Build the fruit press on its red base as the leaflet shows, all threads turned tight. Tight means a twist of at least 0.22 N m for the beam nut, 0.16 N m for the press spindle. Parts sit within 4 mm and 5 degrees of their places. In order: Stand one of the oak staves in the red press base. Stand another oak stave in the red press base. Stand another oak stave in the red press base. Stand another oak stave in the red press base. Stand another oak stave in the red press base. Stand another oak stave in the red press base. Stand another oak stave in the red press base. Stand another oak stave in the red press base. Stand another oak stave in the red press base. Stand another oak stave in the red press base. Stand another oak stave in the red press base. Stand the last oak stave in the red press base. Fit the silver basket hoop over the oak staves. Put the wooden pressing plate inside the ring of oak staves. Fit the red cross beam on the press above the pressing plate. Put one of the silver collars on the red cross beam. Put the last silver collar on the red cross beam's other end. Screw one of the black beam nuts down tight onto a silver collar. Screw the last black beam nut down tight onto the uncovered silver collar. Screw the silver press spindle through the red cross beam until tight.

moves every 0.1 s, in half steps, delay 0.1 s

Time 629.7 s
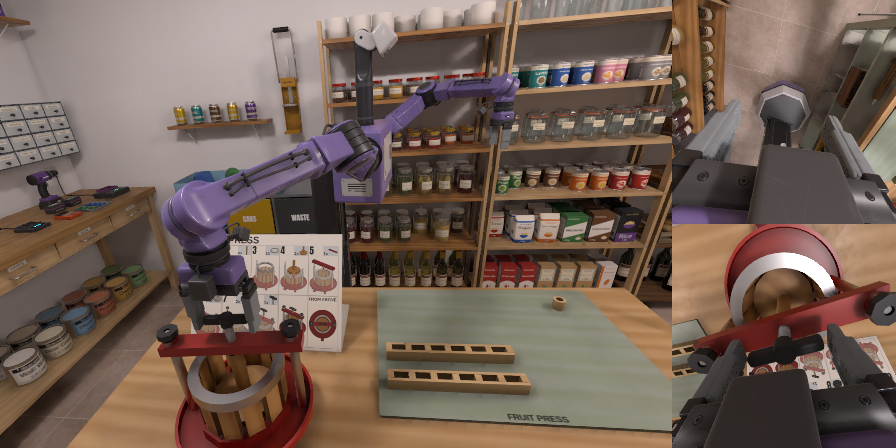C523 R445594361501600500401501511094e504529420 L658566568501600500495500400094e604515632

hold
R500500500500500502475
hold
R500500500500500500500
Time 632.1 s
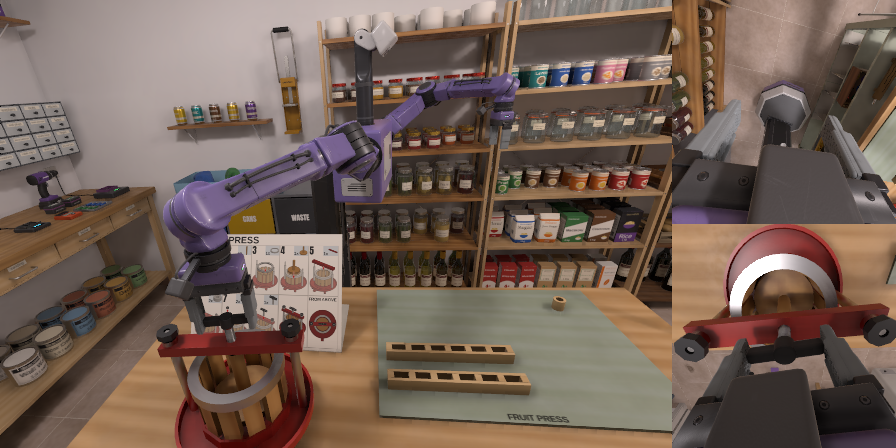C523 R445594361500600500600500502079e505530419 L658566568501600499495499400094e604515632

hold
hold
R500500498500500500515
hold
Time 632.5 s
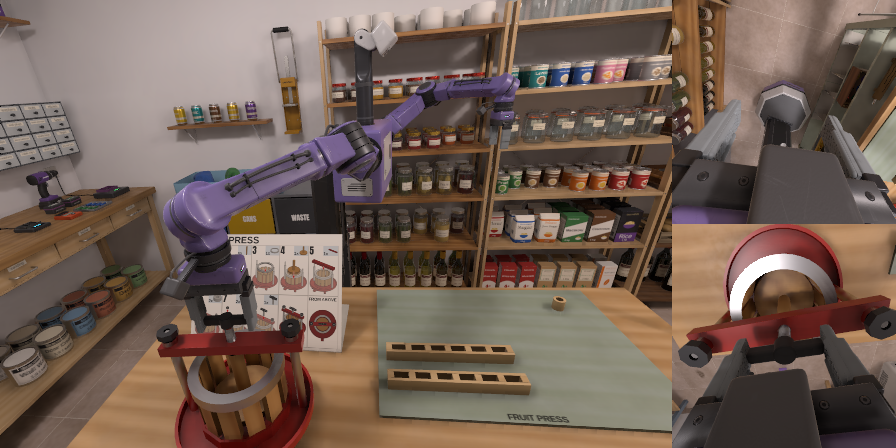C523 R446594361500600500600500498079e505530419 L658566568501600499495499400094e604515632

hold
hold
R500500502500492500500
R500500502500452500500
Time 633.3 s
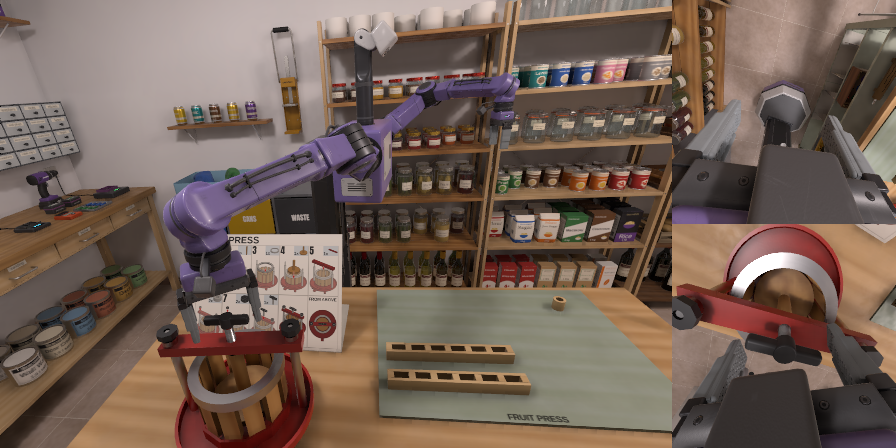C523 R446594361500600500585500553094e505530419 L658566568501600499495500400094e604515632

R500498502500372500500
R500498502500372500500e500502500
R500500502500372500500
R500500500500372500500
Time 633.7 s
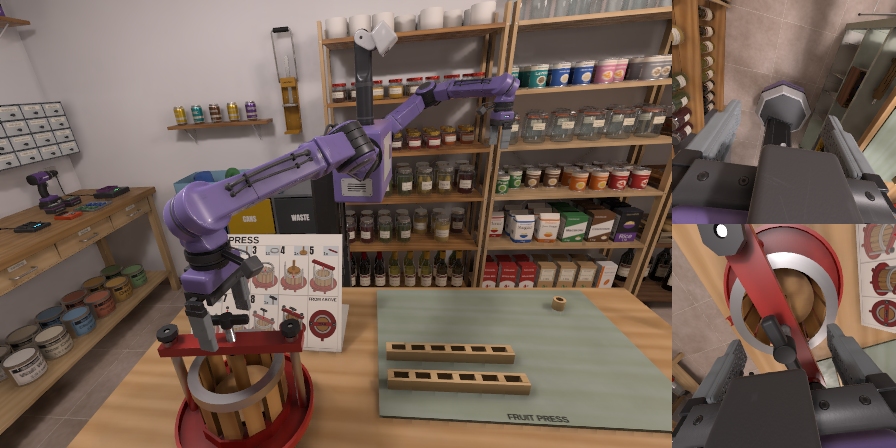C523 R445594361500600500518500598094e505529419 L658566568501600499495500400094e604515632

R500500500500372500500
R500500500500370500500e498502498
R500500500500370500500
R500500500500372500500
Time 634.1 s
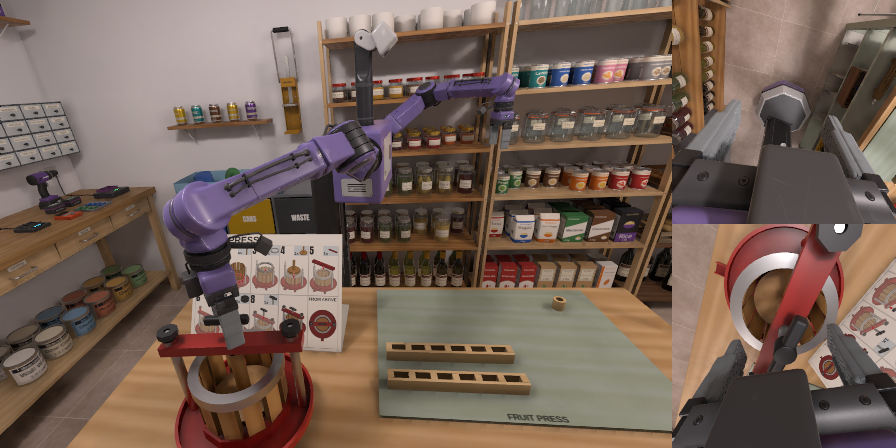C523 R445594361500600499439501579094e505529420 L658566568501600499495500400094e604515632

R500500500500376500500
R500498502500394500500
R500498500500420500500e502502500
R500498500500454500500
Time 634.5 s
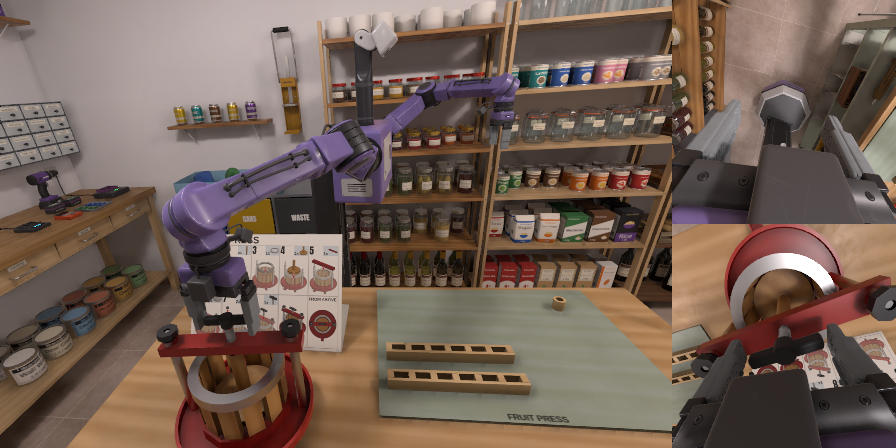C523 R446594361501600500401501516094e504529420 L658566568501600500495500400094e604515632

R500500500
hold
R500500500500502502475
hold
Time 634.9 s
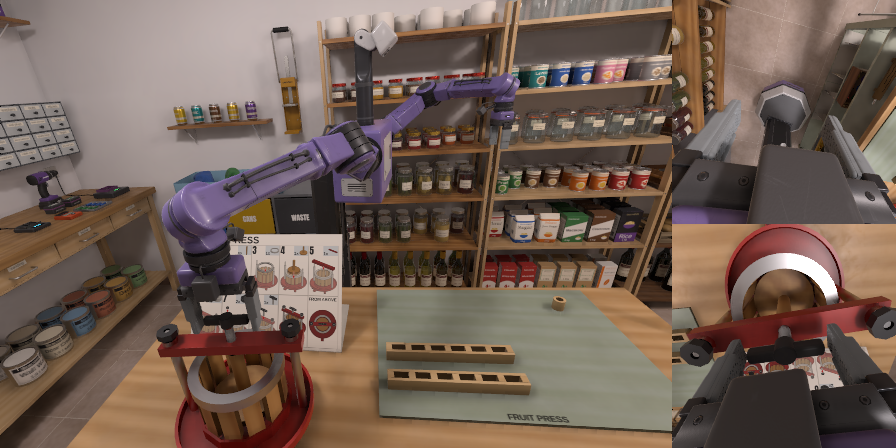C523 R446594361501600500400501502092e504529420 L658566568501600499495500400094e604515632

R500500502500500500500
hold
R500500502500508500500
R500500502500546500500
R500500502500590500500
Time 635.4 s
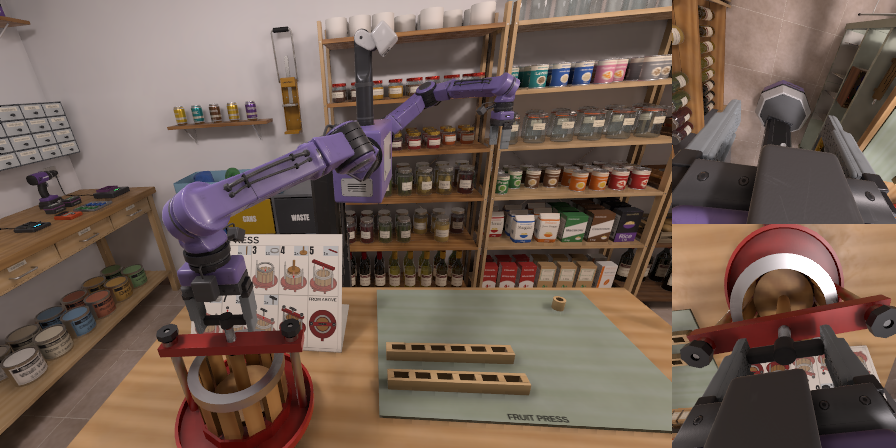C523 R446594361500600500400500506079e505529420 L658566568501600500495500400094e604515632

R500500502500620500500
R500500500500628500500
R500500500500628500500e502506498
R502500500500628500500
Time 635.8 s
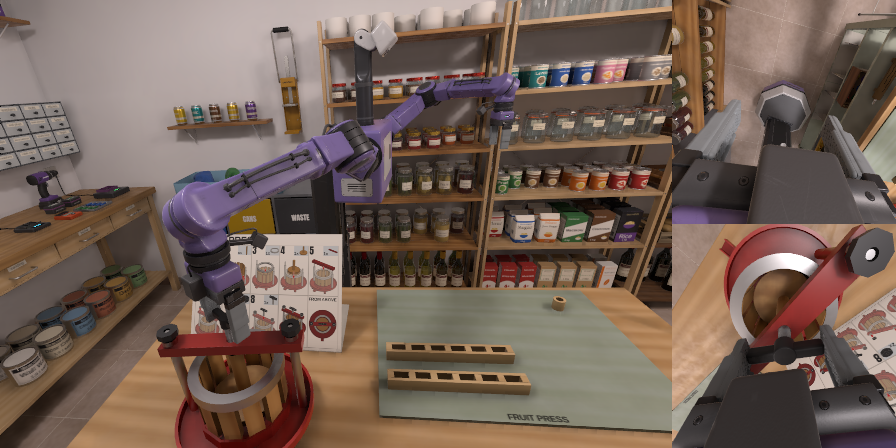C523 R445594361500600500431500573079e504529420 L658566568501600500495500400094e604515632

R502500500500628500500
R502500500500628500500
R502500500500628500500
R502500500500628500500e502506496
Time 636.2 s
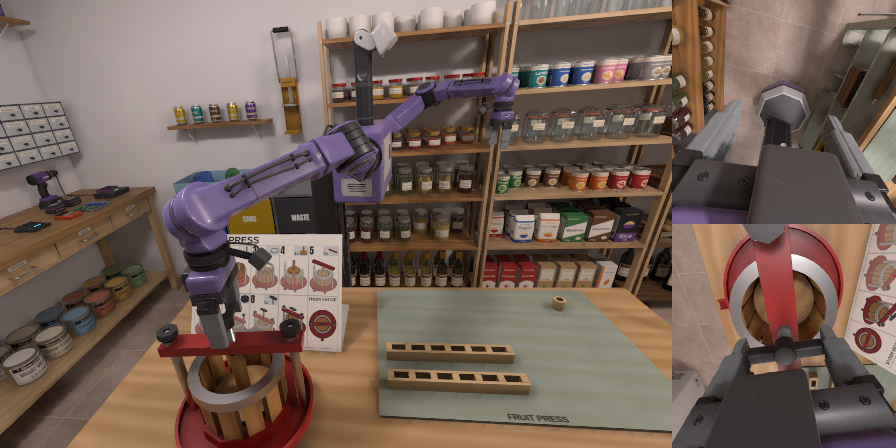C523 R445594361500600500507500600079e505529419 L658566568501600499495499400094e604515632

R502500500500628500500
R502500498500628500500
R502500498500628500500
R500500498500626500500
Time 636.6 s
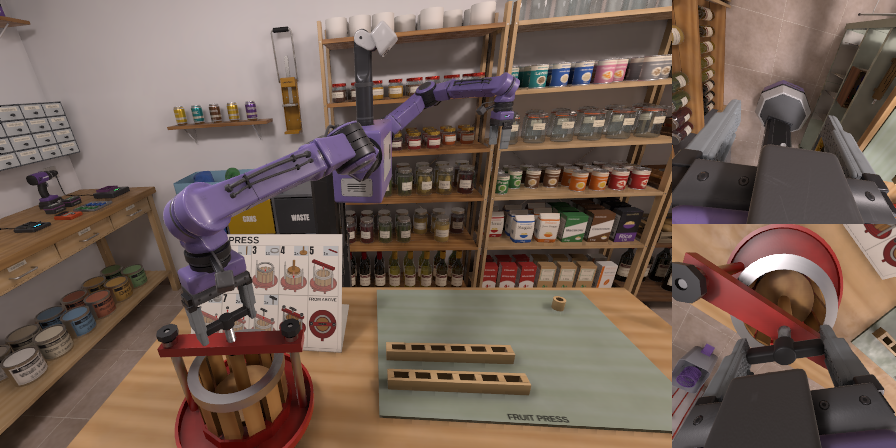C523 R445594361500600500579500561079e505530419 L658566568501600499495499400094e604515632

R500500498500606500500
R500500498500580500500
R500500498500546500500e502506498
hold
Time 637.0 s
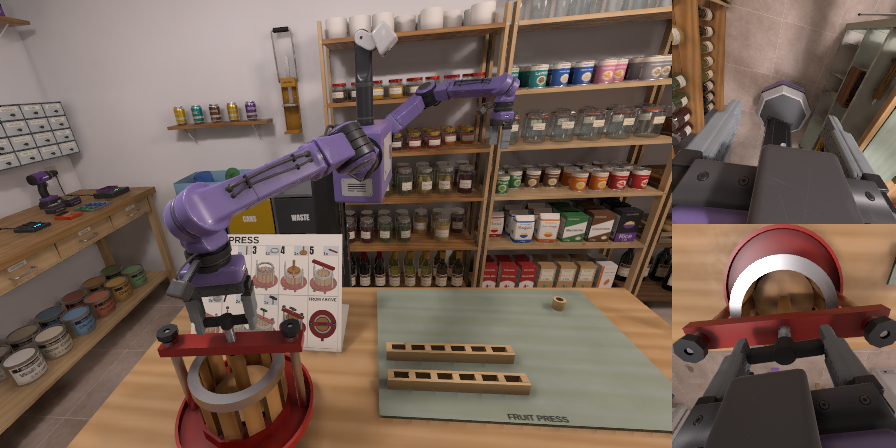C523 R445594361500600500600500502079e505530419 L658566568501600499495499400094e604515632

hold
hold
R500500498500500500515
hold
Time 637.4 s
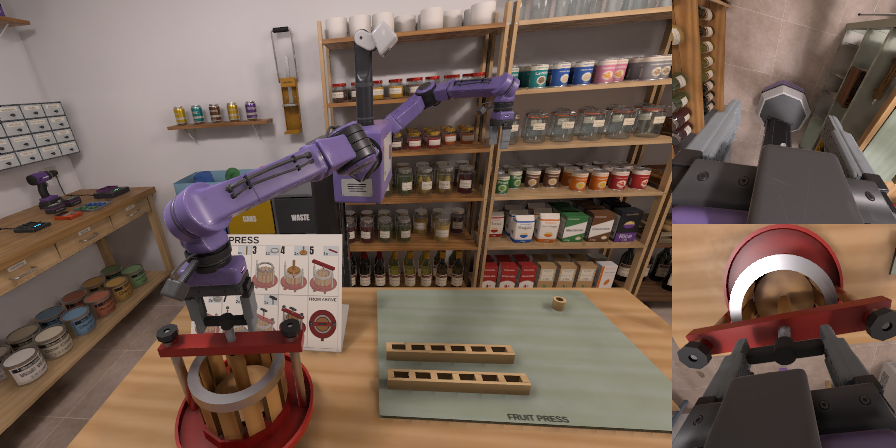C523 R446594361500600500600500498079e505530419 L658566568501600499495499400094e604515632

R500500498
hold
R500500500500492500500
R500498502500452500500
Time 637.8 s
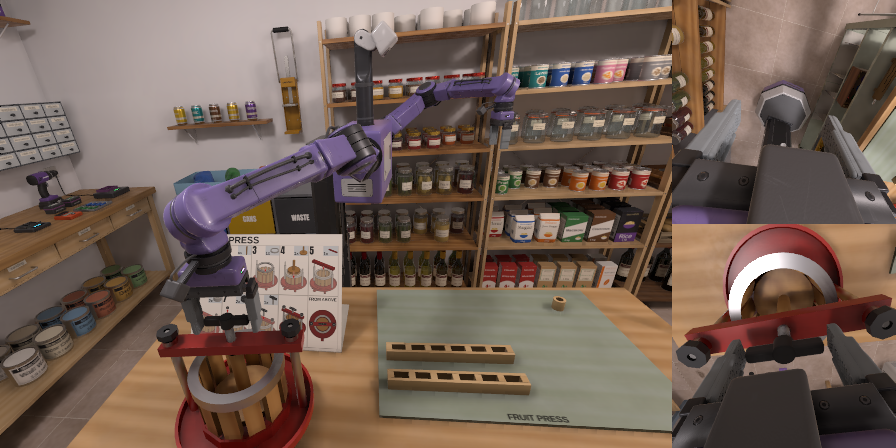C523 R446594361500600500600500498094e505530419 L658566568501600500495500400094e604515632

R500498500500408500500
R500500500500380500500
R500500500500374500500e502500500
R500500500500372500500
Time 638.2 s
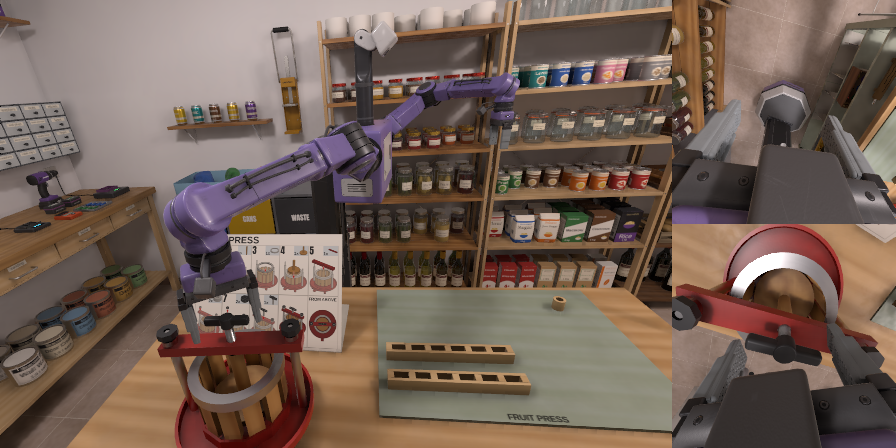C523 R446594361500600500585500553094e505530419 L658566568501600499495500400094e604515632

R500500500500372500500
R500500500500372500500
R500498502500372500500e502502498
R500498502500370500500
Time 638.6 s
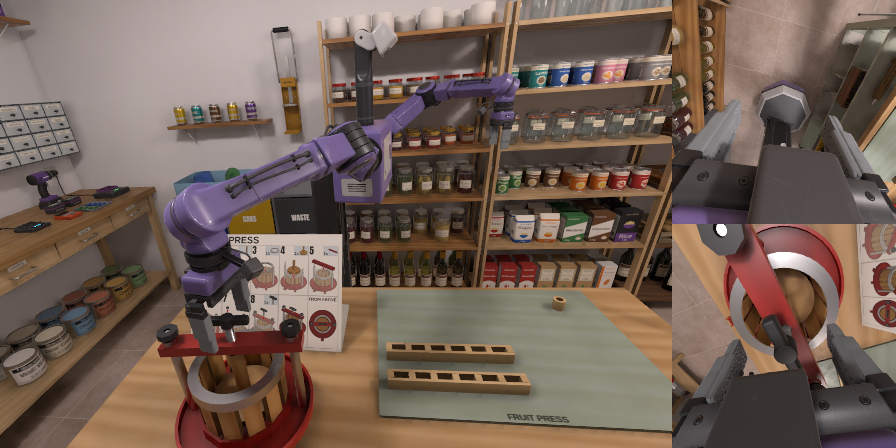C523 R446594360500600500518501598094e505530419 L658566568501600499495500400094e604515632

R500500502500370500500
R500500500502372500500
R500500500502372500500
R500500500500372500500
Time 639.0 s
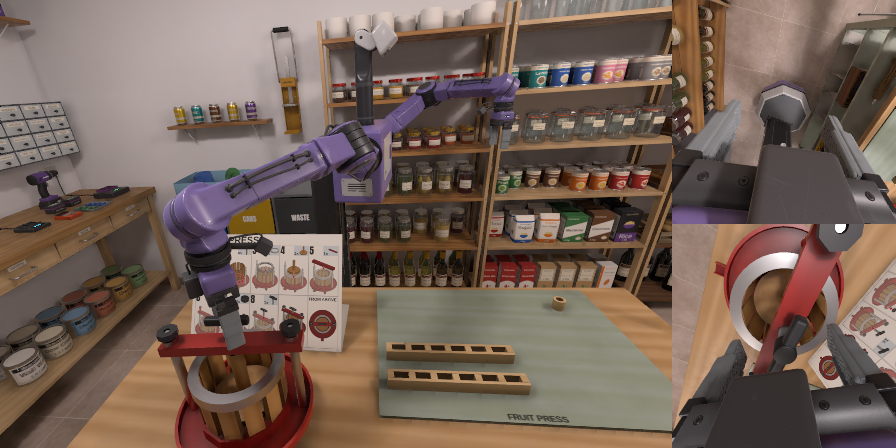C523 R446594361500600500439500579094e505530419 L658566568501600499495500400094e604515632

R500500500500376500500e500502500
R500498500500394500500
R500500500500420500500
R500500500500454500500
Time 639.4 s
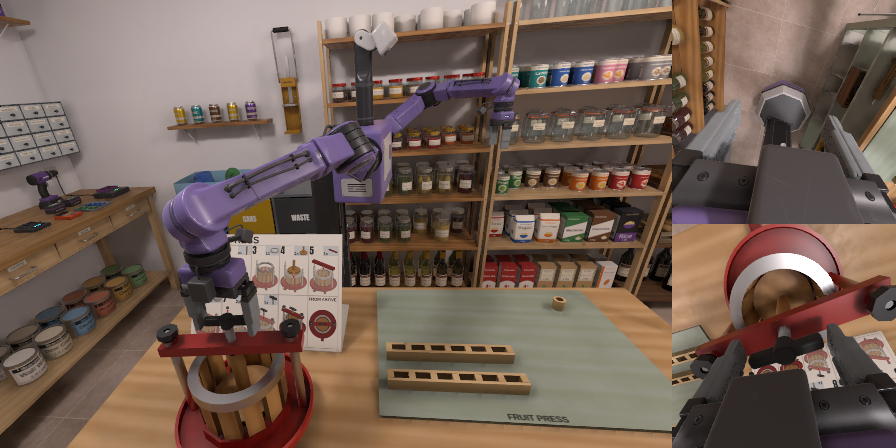C523 R446594361500600500401500516094e504530420 L658566568501600499495500400094e604515632

hold
hold
R500500502500500500475
hold
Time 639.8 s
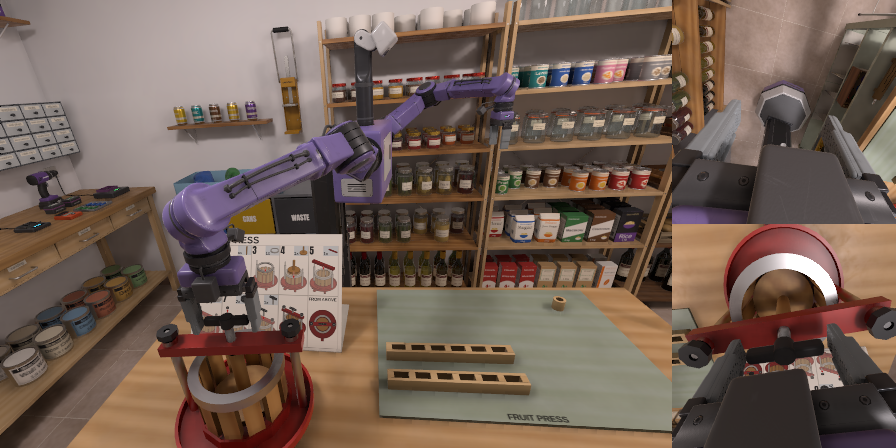C523 R445594361500600500400500502094e504529420 L658566568501600499495500400094e604515632

hold
hold
R500500500500508500500
R500500500500546500500
R500500500500588500500
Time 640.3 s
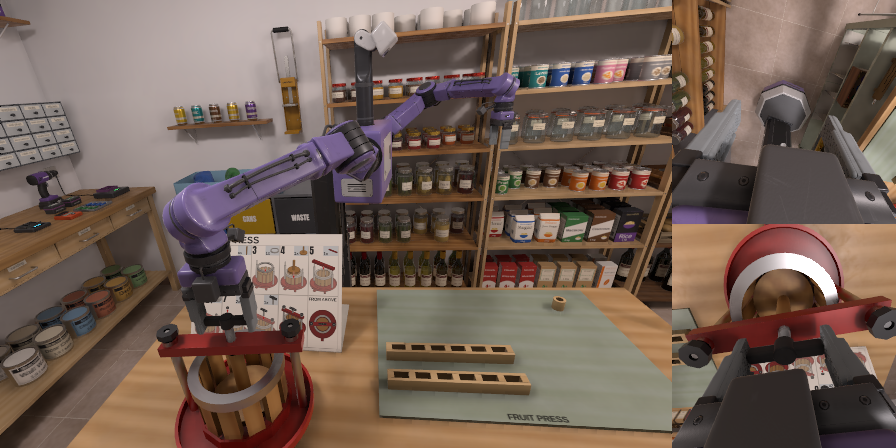C523 R446594361500600500400500503079e504529420 L658566568501600500495500400094e604515632

R500500500500616500500e504504498
R500500500500622500500
R500500500500624500500
R500500500500624500500
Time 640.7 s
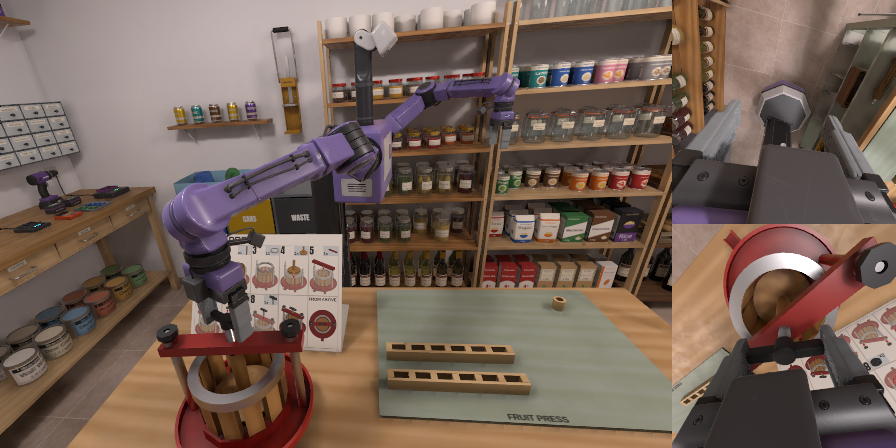C523 R445594361500600500422500563079e505530419 L658566568501600499495500400094e604515632

R500500500500624500500
R500500500500624500500e504504498
R502500500500626500500
R502500500500626500500
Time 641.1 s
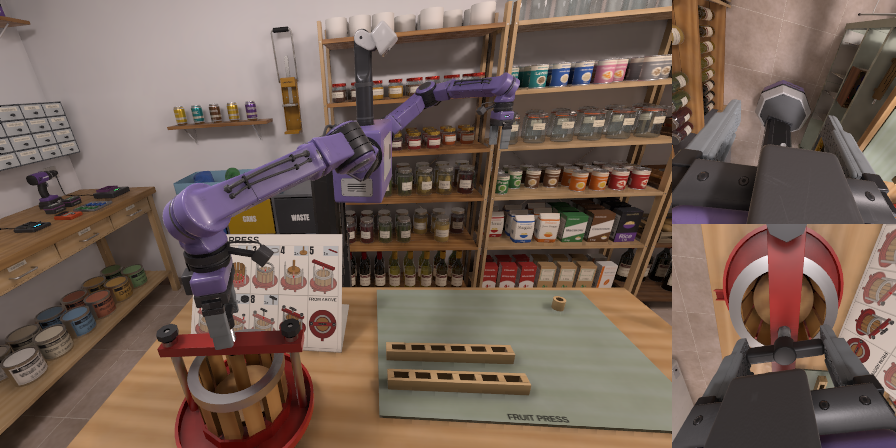C523 R445594361500600500492500600079e505530419 L658566568501600499495499400094e604515632

R502500500500624500500
R500500498500624500500
R500500498500624500500e502506500
R500500498500622500500
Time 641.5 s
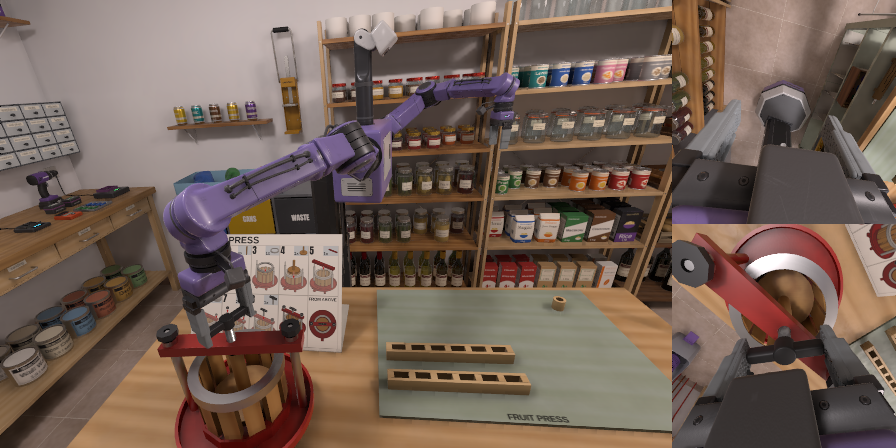C523 R445595361500600500567500574079e505530419 L658566568501600499495499400094e604515632

R500500498500602500500
R500500498500578500500
R500500498500556500500
R500500498500540500500
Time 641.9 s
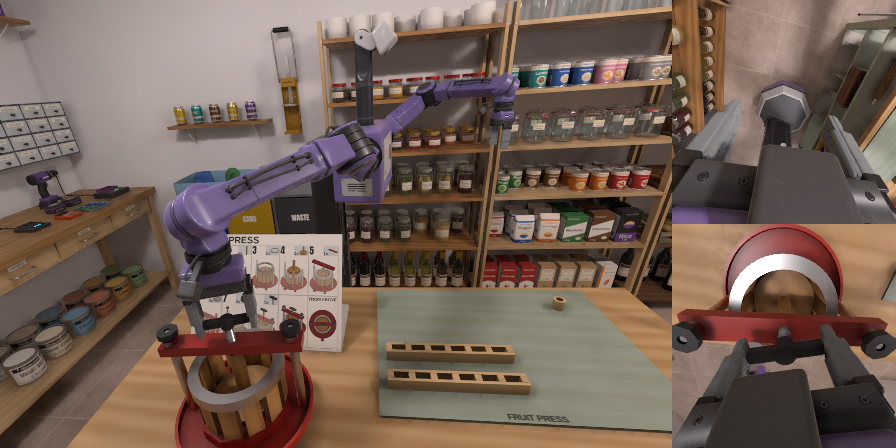C523 R445595361500600500599500516079e505530419 L658566568501600499495499400094e604515632

R500500498500524500500
hold
hold
hold
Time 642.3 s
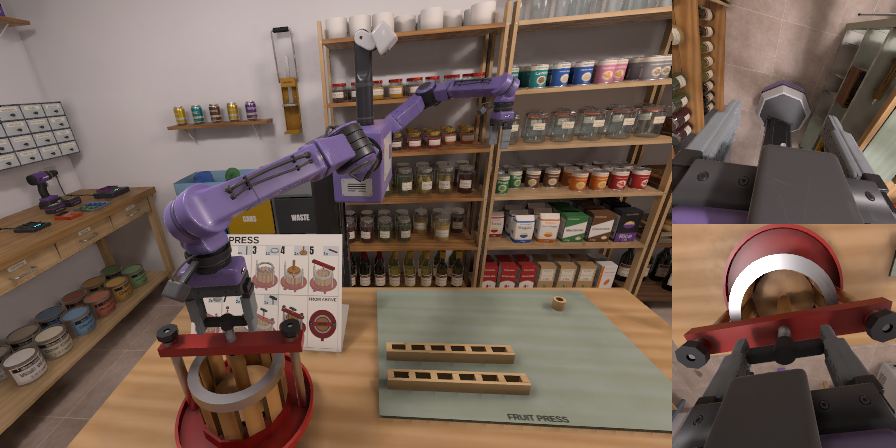C523 R446595361500600500600500499080e505530419 L658566568501600499495499400094e604515632

R500500498500502500515
hold
hold
R500500500500502500500
R500486502
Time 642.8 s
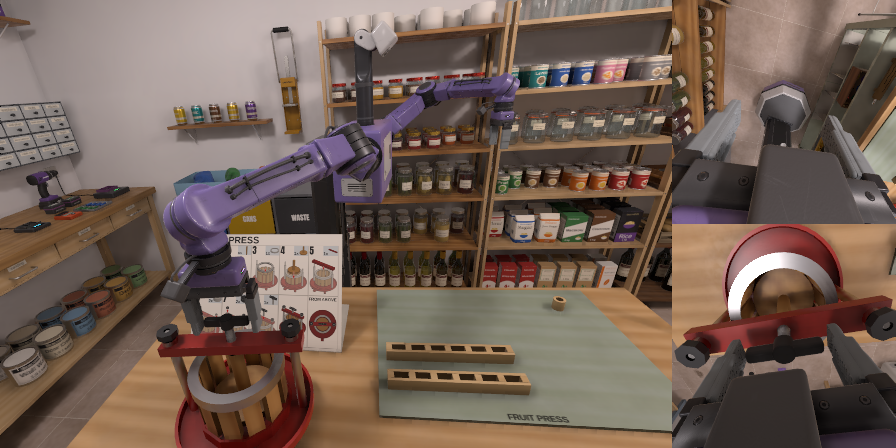C523 R446595360500600500600500498094e505530419 L658566568501600500495500400094e604515632

R500464502
R504442510
R514428526e532462512
R526426548
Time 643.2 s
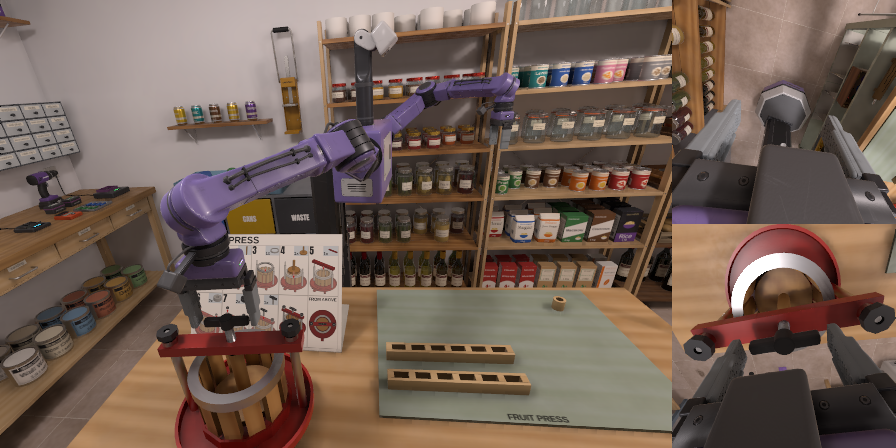C523 R446589361500600500600500498094e505528420 L658566568501600500495500400094e604515632

R536432566
R542442578
R544448582
R542454576e570462530
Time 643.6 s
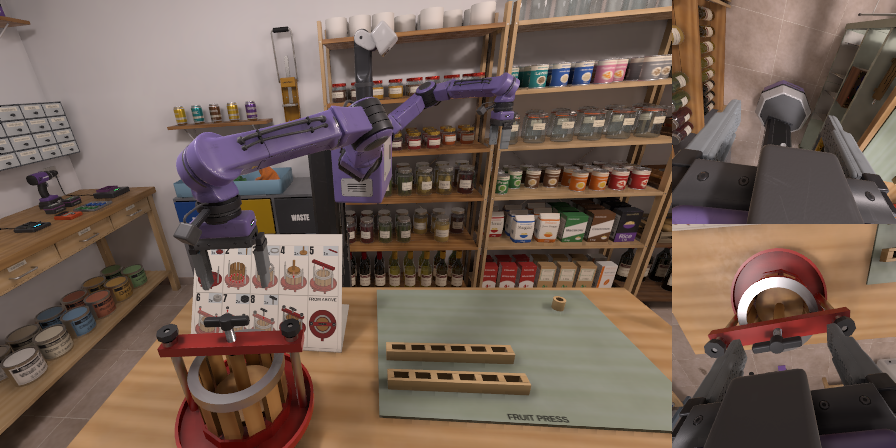C523 R451577372500600499600500498094e517518424 L658566568501600500495500400094e604515632

R536462564e558474526
R524476546
R512488524
hold
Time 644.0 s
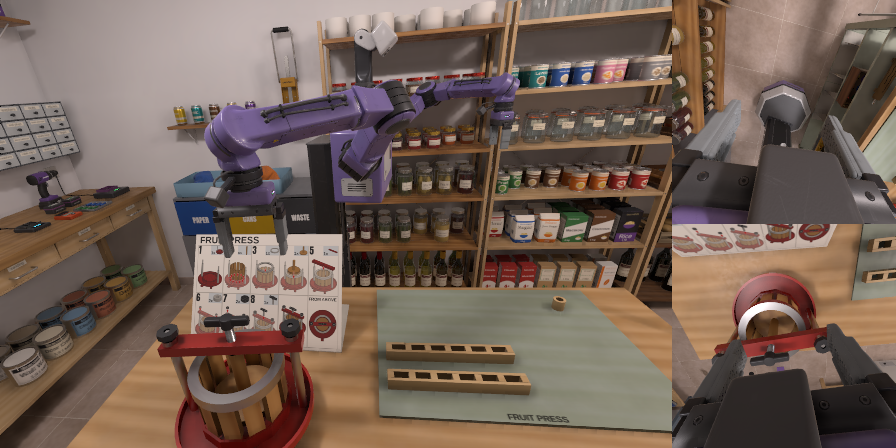C523 R458569384500600499600500498094e529512430 L658566568501600499495500400094e604515632

hold
hold
hold
hold
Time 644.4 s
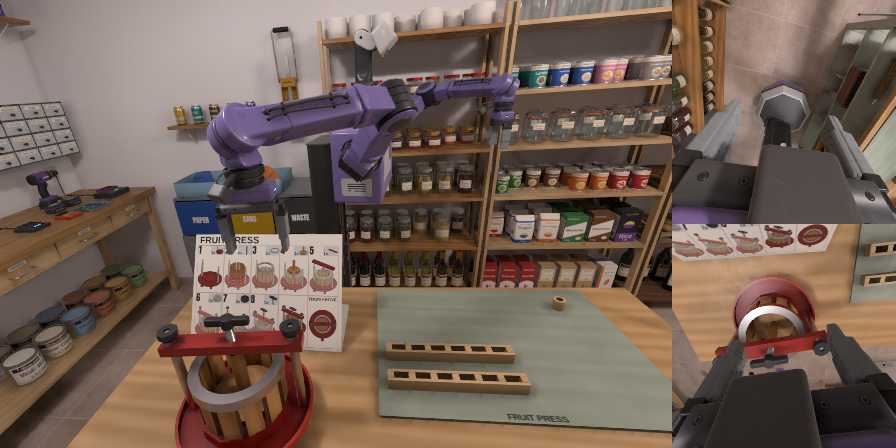C523 R458569385500600500600500498094e529511430 L658566568501600500495500400094e604515632

hold
hold
hold
hold
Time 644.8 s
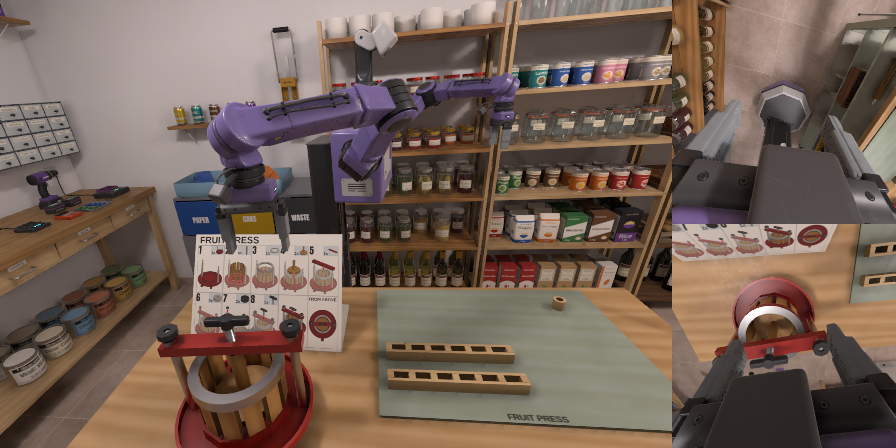C523 R458569385500600500600500498094e529511430 L658566568501600499495500400094e604515632

hold
hold
hold
hold
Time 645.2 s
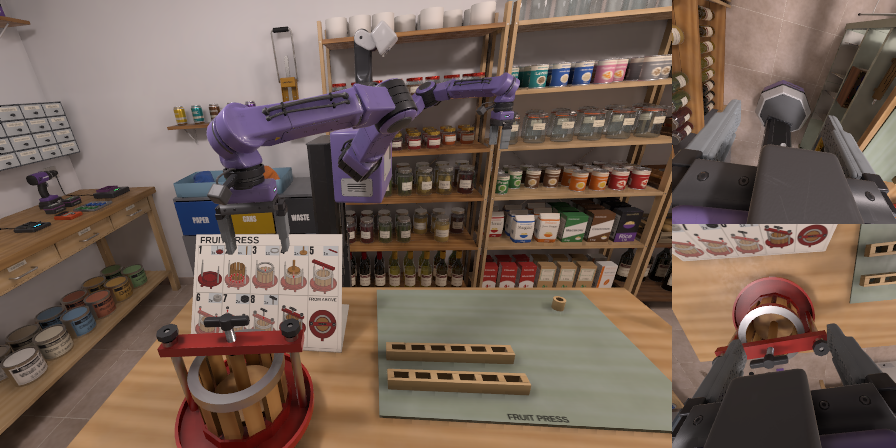C523 R458569385500600500600500498094e529511430 L658566568501600499495500400094e604515632

done
